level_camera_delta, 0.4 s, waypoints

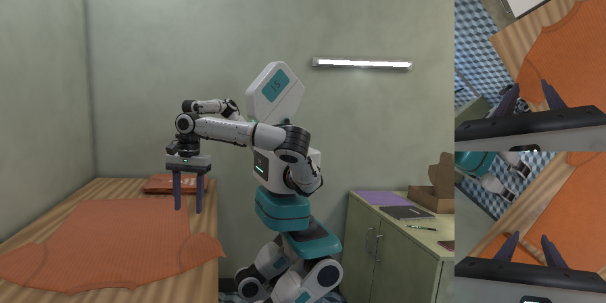R -164 314 1312, 0 100 0, -78 0 -62, 60. L -110 341 838, 0 100 0, -96 0 28, 60. Base. Camera 518, 1 19 98, 100 -3 0

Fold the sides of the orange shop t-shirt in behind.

R492530510500550500500 L515526512501449500500
